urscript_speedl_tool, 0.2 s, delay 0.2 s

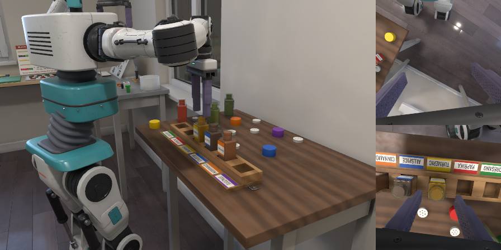R 39 275 943, 0 100 0, -39 0 92, 64. L -308 53 1354, 0 100 0, -90 0 43, 128. Base. Camera 412, -1 33 95, 100 2 0

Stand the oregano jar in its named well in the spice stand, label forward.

speedl(in_tool([-0.077, 0.185, -0.029, -0.04, 0.01, 1.99]), a=5) # right
rq_move(127) # right
speedl(in_tool([0.000, 0.000, 0.000, 0.00, 0.00, 0.00]), a=5) # left
rq_move(0) # left
set_base([0.000, 0.000, 0.00])
